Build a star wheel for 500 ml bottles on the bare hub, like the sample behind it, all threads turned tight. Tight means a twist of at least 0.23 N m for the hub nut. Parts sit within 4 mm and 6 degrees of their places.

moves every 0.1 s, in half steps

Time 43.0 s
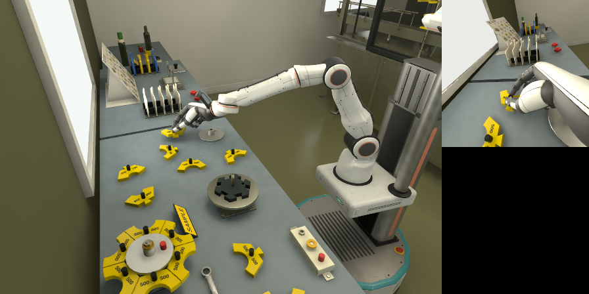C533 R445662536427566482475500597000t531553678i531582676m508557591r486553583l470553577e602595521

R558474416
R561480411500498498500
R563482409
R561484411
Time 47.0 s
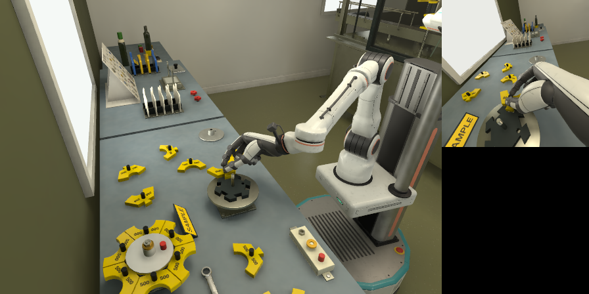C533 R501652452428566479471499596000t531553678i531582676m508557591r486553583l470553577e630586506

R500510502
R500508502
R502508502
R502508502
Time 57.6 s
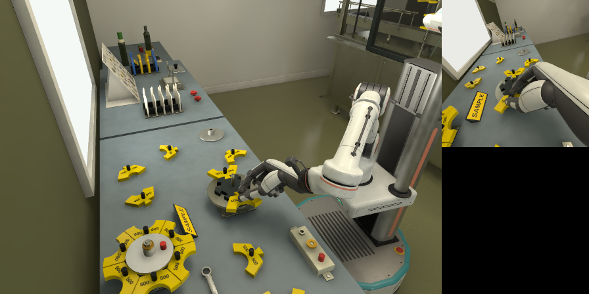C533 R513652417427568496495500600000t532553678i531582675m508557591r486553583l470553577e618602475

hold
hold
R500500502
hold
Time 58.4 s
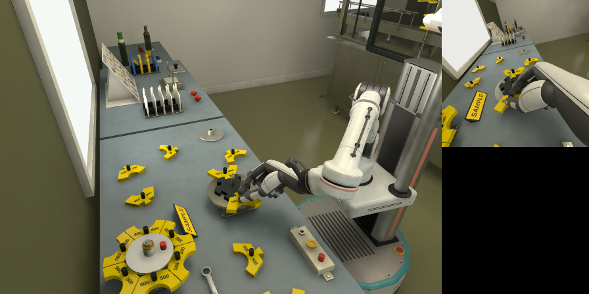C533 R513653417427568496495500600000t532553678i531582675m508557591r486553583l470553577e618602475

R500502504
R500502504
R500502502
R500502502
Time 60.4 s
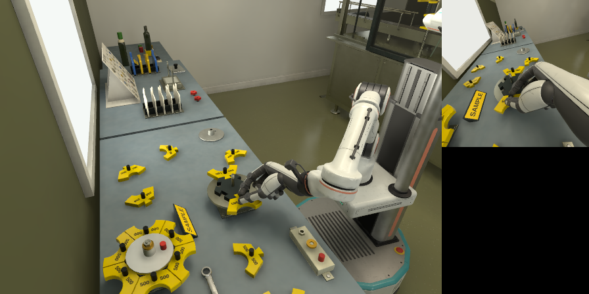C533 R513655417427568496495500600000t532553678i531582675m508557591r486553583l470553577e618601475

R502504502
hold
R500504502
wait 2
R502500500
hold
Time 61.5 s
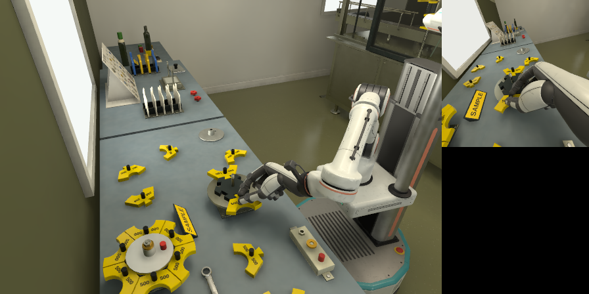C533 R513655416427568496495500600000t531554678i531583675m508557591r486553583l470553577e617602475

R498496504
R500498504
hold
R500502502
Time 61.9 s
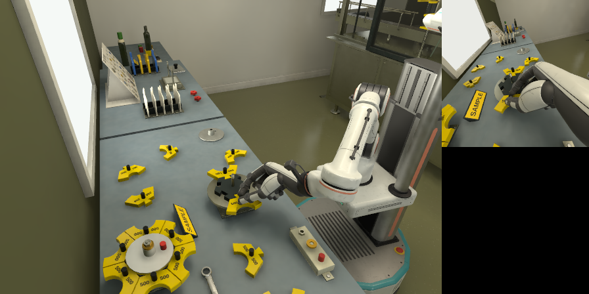C533 R513655417427568496495500600000t531554678i531583675m508557591r486553583l470553577e617602475

R500502502
R500504502
R500504502
R500506502
R500504502
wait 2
R500502504
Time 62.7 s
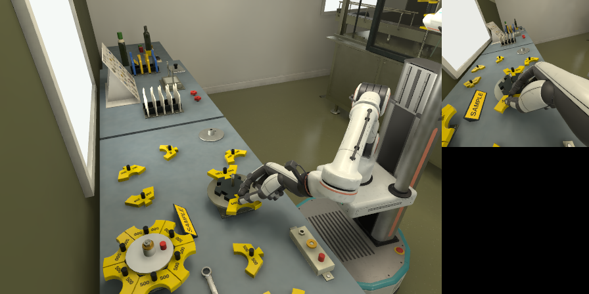C533 R513655417426568496495500600000t532553678i531583675m508557591r486553583l470553577e618602475

R499498506
R497500506
R497498506
R501496506
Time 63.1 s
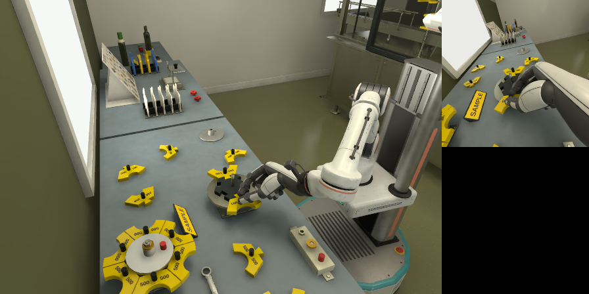C533 R513654417427568496495500600000t531553678i531583675m508557591r486553583l470553577e618602475

R502498504
R502502504
R502502504
R502502504
R500502504500502500500
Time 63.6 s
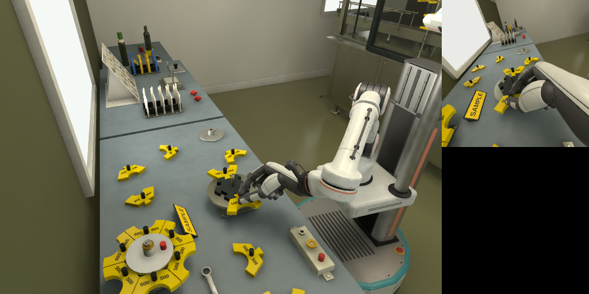C533 R513655417427568496495500600000t532553678i531583675m508557591r486553583l470553577e618601475

R503500506
hold
R502500504
R502502502
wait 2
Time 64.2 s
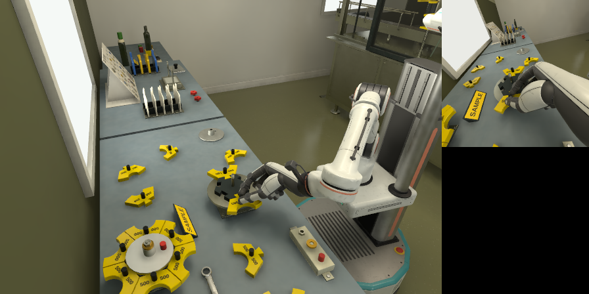C533 R514655417426568496495500600000t532553678i531583675m508557591r486553583l470553577e618602475

R502504504
R504500504
hold
hold
R504496500
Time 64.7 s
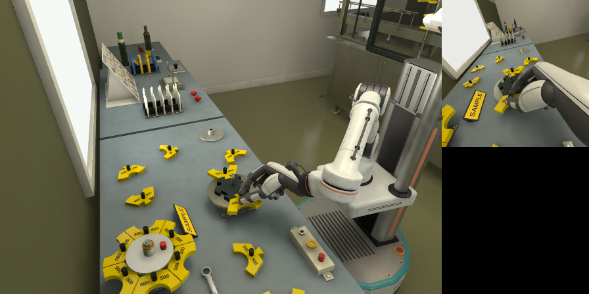C533 R514655417426568496495500600000t532553678i531583675m508557591r486553583l470553577e618602475

R504498500
R502498500
R500496500
hold
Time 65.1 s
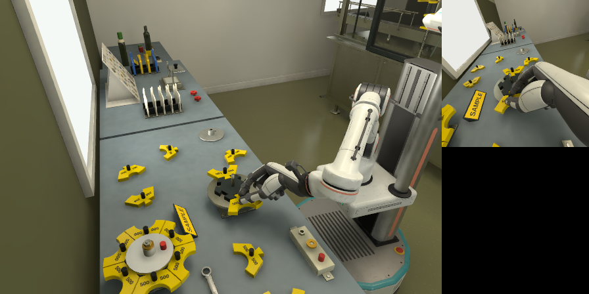C533 R514654416427568497495500600000t531554678i531583675m508557591r486553583l470553577e618602475

R500500502
R500502502
R502502502
R502504502
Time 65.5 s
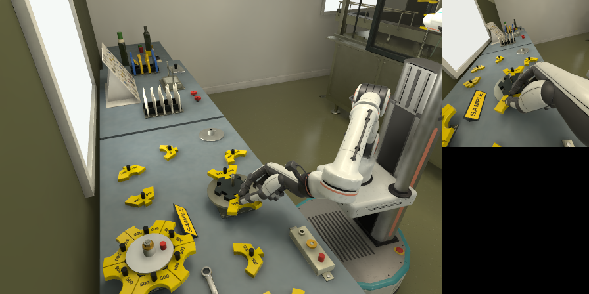C533 R514655416426568497496500600000t532554678i531583675m508557591r486553583l470553577e618602474

R500502502
R498500502
R498498502
hold
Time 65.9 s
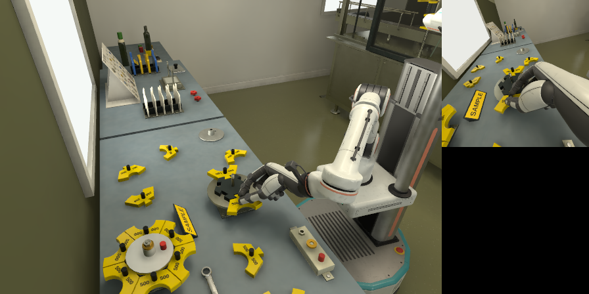C533 R514655416426568497496500600000t532554678i531583675m508557591r486553583l470553577e617602474

R496498500
R494496503
R500498502
R502500502
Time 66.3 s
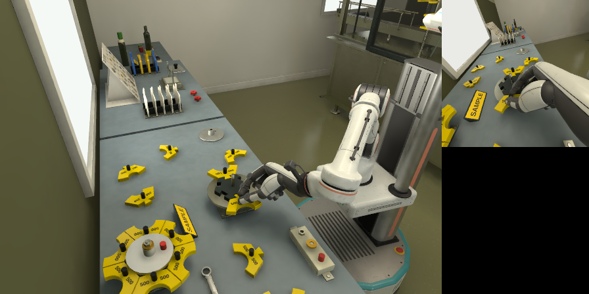C533 R513655416427568497496500600000t531554678i531583675m508557591r486553583l470553577e617602474

R502502502
R502504502
hold
R500504502
R496502502
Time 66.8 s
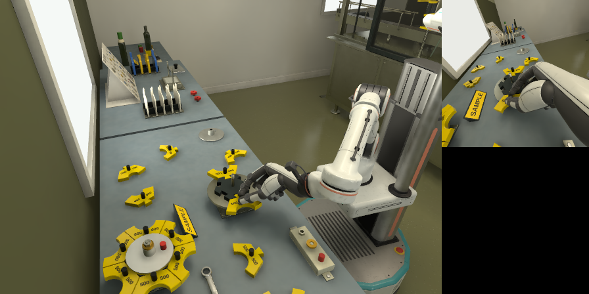C533 R513655416426567497496500600000t532554678i531583675m508557591r486553583l470553577e617602474

R496500502
R500500502
R500502502
hold
R500504502
hold
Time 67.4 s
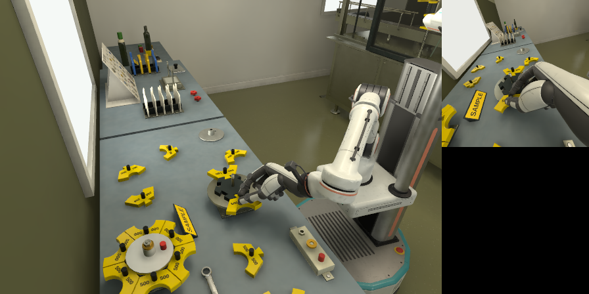C533 R513655416426568497496500600000t532554678i531583675m508557591r486553583l470553577e617602474

R500502504
R496500504
R495500507
R495498507
R497496506
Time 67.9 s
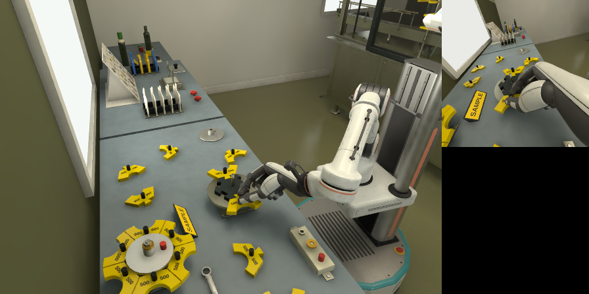C533 R513654417427568496495500600000t531554678i531583675m508557591r486553583l470553577e617602475

R498498504
R500500504
R500502502
R500502502
R498502504
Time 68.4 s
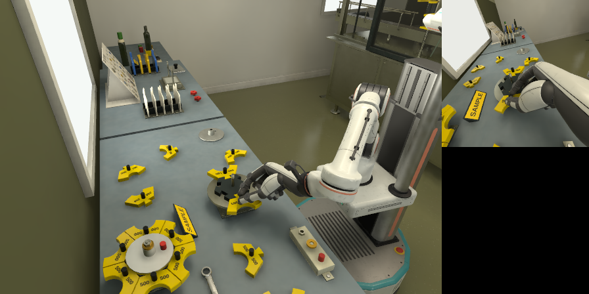C533 R513655417426568496495500600000t532554678i531583675m508557591r486553583l470553577e617602475

hold
R497500506
R499498506
R500500504
Rt497502499
R500502504t496503498
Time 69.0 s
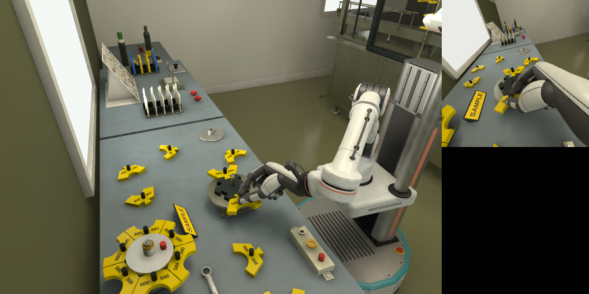C533 R513655417426568497495500600000t531551678i531581675m508557591r486553583l470553577e618602475

R500504502t498504497
R500502502t500510496
R502500504t503515495
Rt503520495
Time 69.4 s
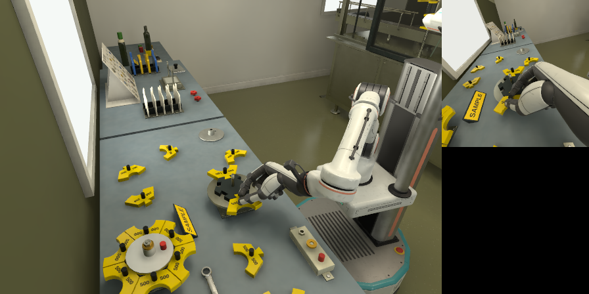C533 R513655417426568497496500600000t531549677i531578674m508557591r486553583l470553577e617602475

R502496502
R504494502
Rt498506499
R502500504t497509498
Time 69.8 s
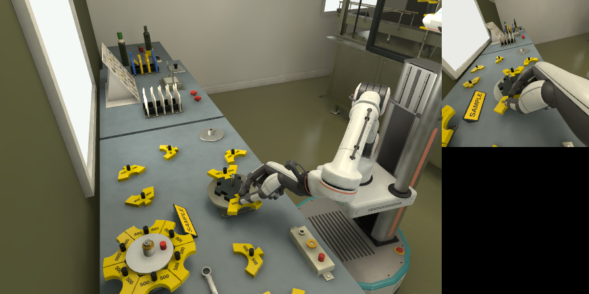C533 R514655417427568497495500600000t531549678i531579674m508557591r486553583l470553577e618602475

R500502502t497513497
R500504502t500518496
Rt503522494
R504502504t503524492
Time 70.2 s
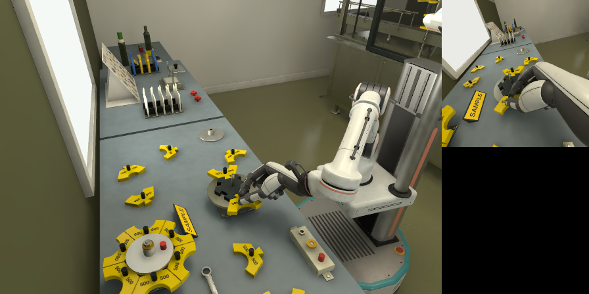C533 R514655417426568496495500600000t531551679i531581675m508557591r486553583l470553577e618602475

R504500504
hold
R502496502
R504496504
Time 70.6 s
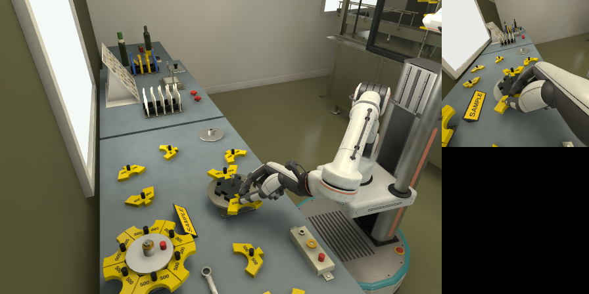C533 R514655417427568497495500600000t532553678i531582675m508557591r486553583l470553577e618602475

R504498504
R502500502
R502502502
R502502504
R502502502
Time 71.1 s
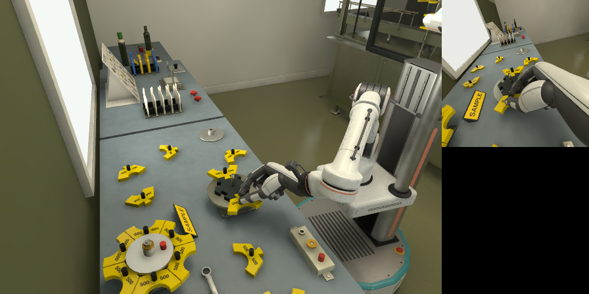C533 R514655417426568497495500600000t532553678i531582675m508557591r486553583l470553577e618602475

R504502504
R506498501
R502498500
R500500500
R500502502
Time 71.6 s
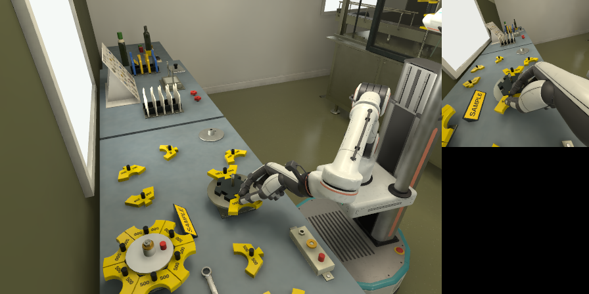C533 R514655417426568497495500600000t532553678i531583675m508557591r486553583l470553577e618602475

hold
R502504502
R502502502
R500500500
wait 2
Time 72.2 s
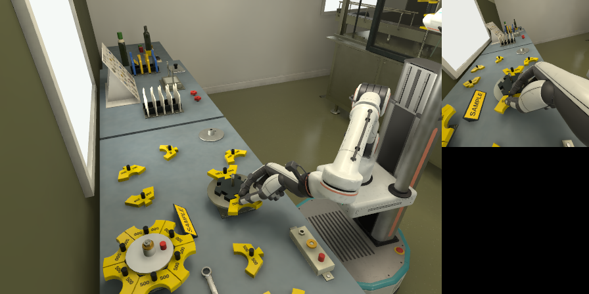C533 R514655416426568497496500600000t532554678i531583675m508557591r486553583l470553577e618602475

hold
R500502502
R500504502
R500502500
R500500500
R500500502
hold
R500502502
R500504502
hold
R498500500
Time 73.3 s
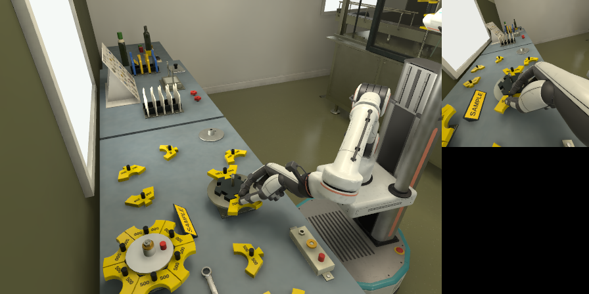C533 R514655416426567497496500600000t532554678i531583675m508557591r486553583l470553577e618602474

hold
hold
R500502502
R500504502
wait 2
R496500502
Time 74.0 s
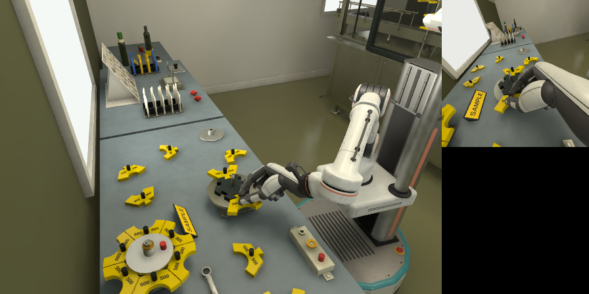C533 R514655416426567497496500600000t532554678i531583675m508557591r486553583l470553577e617602474

hold
R498502502
hold
R500504502
hold
R496502502
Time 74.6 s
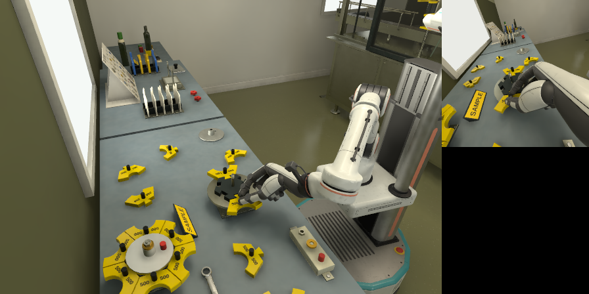C533 R514655416426567497496500600000t532554678i531583675m508557591r486553583l470553577e617602474

R496500502
R498500502
R500502502
hold
R500504502
R498504504
R496500504
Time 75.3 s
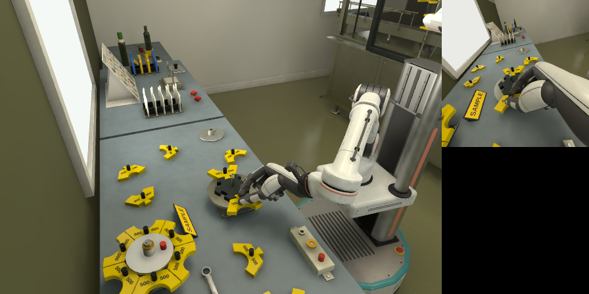C533 R513655416426568497496500600000t532554678i531583675m508557591r486553583l470553577e617602474

hold
R498500502
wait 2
Rt504490499i499506500
Rt508493498
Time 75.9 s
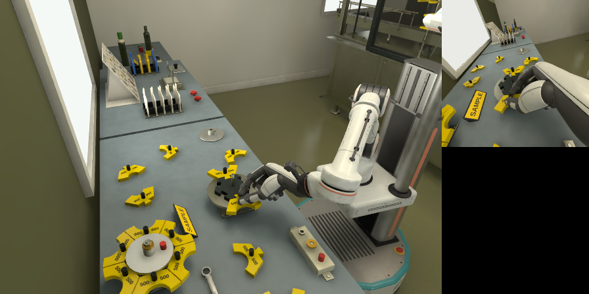C533 R513655416427568497496500600000t534551677i531584675m508557591r486553583l470553577e617602474

Rt511494497i498506500
Rt502489499i499506499
Rt495493501i500507500
R502498502t492495502i502508501
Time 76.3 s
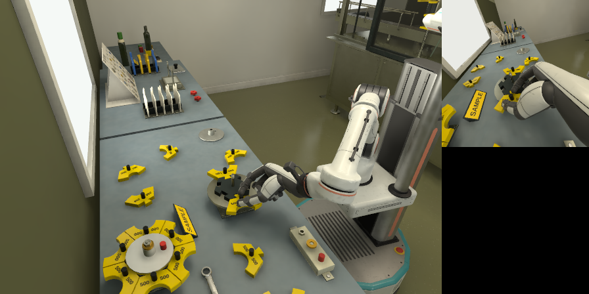C533 R513655416427568497496500600013t536540676i530593675m508557591r486553583l470553577e617602474

Rt494500502i501501502
Rt496502501i500495501
Ri499494501
Ri499494501
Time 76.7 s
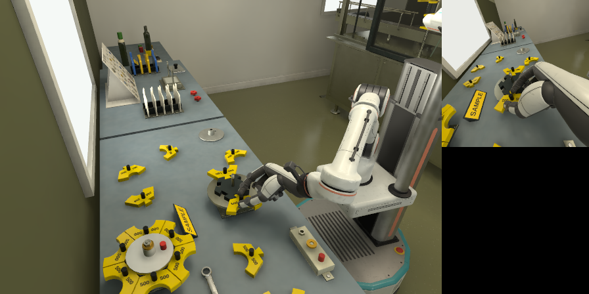C533 R513655416427568497496500600011t532542677i530591676m508557591r486553583l470553577e617602474

Ri499494500
Ri499495500
R500496502i499500501
R502488502i500505502
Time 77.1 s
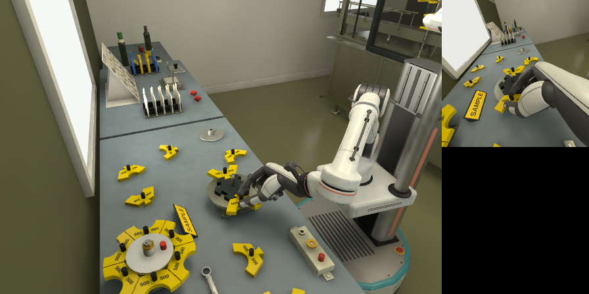C533 R513655416427568497496500600009t531542677i529587678m508557591r486553583l470553577e617602474

R504478498500498500500i500509502
R514468480500492500500i501505500
R526464459498484502500i501501499
R534476444498474502500t499500500i500498499
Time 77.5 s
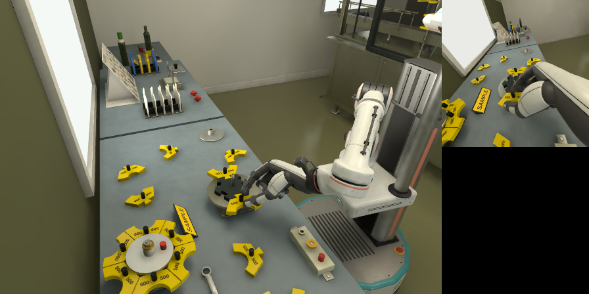C533 R517648409427567490487500599012t531542677i530593678m508557591r486553583l470553577e619601474

R540492436500468502500i500498500
R540502436498466504500
R538506440498464504500
R536506442498464502500
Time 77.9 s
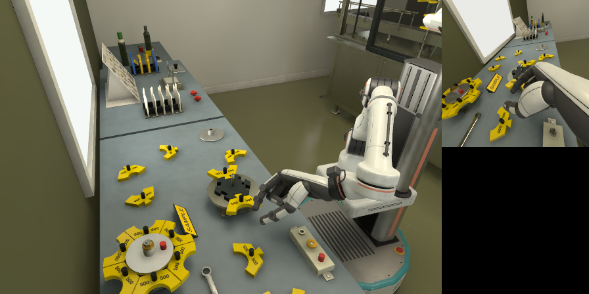C533 R524649396429566474465499594011t530542677i530591678m508557591r486553583l470553577e626598477

R534508444498464500500
R534510444498464500500
R532510444496464502500
R532510442496464502500
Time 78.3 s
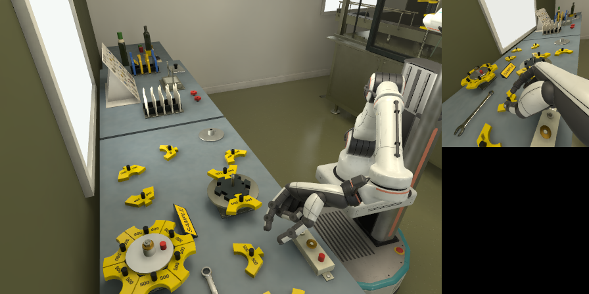C533 R533652380439564454439500579011t530542677i530591678m508557591r486553583l470553577e630595481

R534510440498464500500
R536514436498466500500
R536516436498468502500
R531516447498476500500
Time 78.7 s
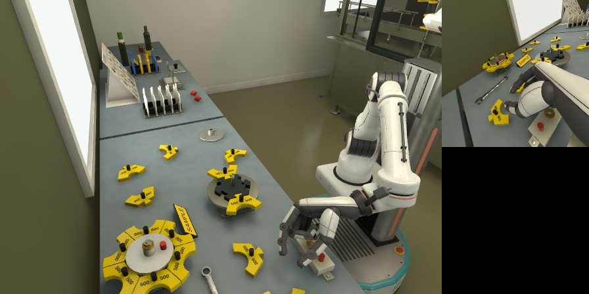C533 R541655365451564440422499563011t530542677i530591678m508557591r486553583l470553577e632594481

R524518459498482500500
R514518476
R505514491
R502506498
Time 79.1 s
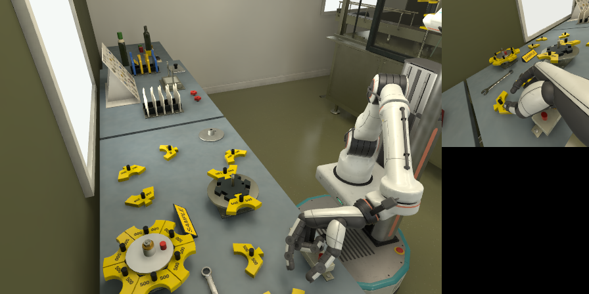C533 R544659360455563437419500558011t530542677i530591678m508557591r486553583l470553577e632595479

hold
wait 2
R493502495
R484508484
R473518469
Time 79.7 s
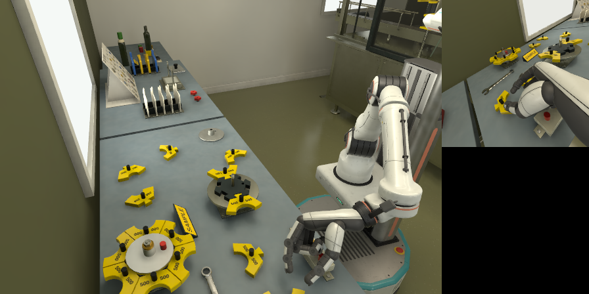C533 R542660358455563437419500558011t530542677i530591678m508557591r486553583l470553577e631597477

R465524457498500500500
R470528461
R477524472
R486518483
